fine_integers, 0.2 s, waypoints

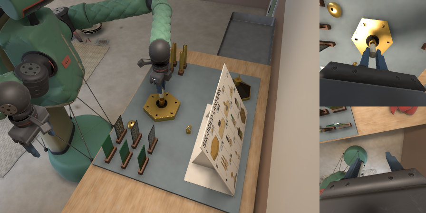R 272 -608 273, 0 0 -100, -28 -96 0, 72. L 638 -241 146, 0 1 -100, 46 89 0, 18. Base. Camera 673 -1022 918, -4 66 -75, 100 2 -3
27176,-60791,27350,-31102,4391,-55,7226,63753,-24097,14603,-7420,-30505,-77,1846,0,0,0

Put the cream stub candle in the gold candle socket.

27212,-60759,27361,-31106,4390,-53,7226,63812,-24101,13779,-7421,-30503,-75,1456,4,0,4
